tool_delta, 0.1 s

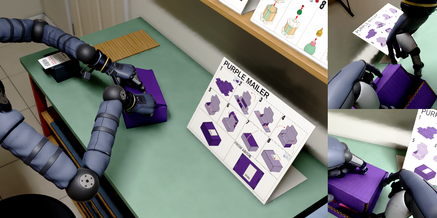R -87 1095 1220, -10 92 38, 95 -3 32, 44, tips 18 7 125, 17 89 126, 7 44 72, -10 41 64, -21 39 58. L -119 1076 1296, 34 94 -5, -93 34 15, 47, tips 15 -4 124, 15 -89 126, 6 -43 74, -10 -41 66, -22 -39 59. Base. Camera 1182, 0 67 75, 100 1 0

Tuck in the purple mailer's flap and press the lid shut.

R493498519503498501505t496496500i498501500m500500501r500500499l500500500 L500499505495500499485t501494500i500500500m500500501r500500500l500500500
